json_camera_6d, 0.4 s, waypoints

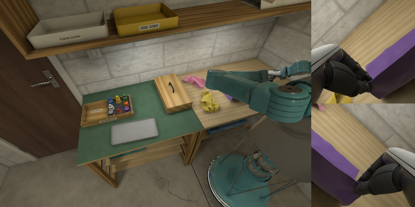R 774 -139 1001, 0 68 73, -28 -71 65, 0, tips 13 42 126, 17 54 126, 2 47 125. L 576 -91 974, 11 65 75, 27 70 -66, 0, tips 12 -40 125, 21 -49 125, 4 -50 125. Base. Camera 1609, -6 -66 -75
{"right": {"position": [0.774, -0.139, 1.001], "rotation": [-0.961, 0.203, -0.186, -0.275, -0.705, 0.653], "gripper": 0.000, "thumb": [0.013, 0.042, 0.126], "index": [0.017, 0.054, 0.126], "middle": [0.002, 0.047, 0.125]}, "left": {"position": [0.576, -0.091, 0.974], "rotation": [0.956, -0.274, 0.102, 0.271, 0.704, -0.656], "gripper": 0.000, "thumb": [0.012, -0.040, 0.125], "index": [0.021, -0.049, 0.125], "middle": [0.004, -0.050, 0.125]}, "base": [0.000, 0.000, 0.000]}

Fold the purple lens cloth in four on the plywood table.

{"right": {"position": [0.768, -0.145, 1.032], "rotation": [-0.964, 0.203, -0.174, -0.267, -0.707, 0.655], "gripper": 0.000, "thumb": [0.018, 0.072, 0.113], "index": [0.020, 0.035, 0.118], "middle": [0.005, 0.040, 0.121]}, "left": {"position": [0.567, -0.100, 1.007], "rotation": [0.956, -0.275, 0.101, 0.272, 0.706, -0.654], "gripper": 0.000, "thumb": [0.018, -0.067, 0.113], "index": [0.019, -0.031, 0.117], "middle": [0.005, -0.042, 0.121]}, "base": [0.000, 0.000, 0.000]}
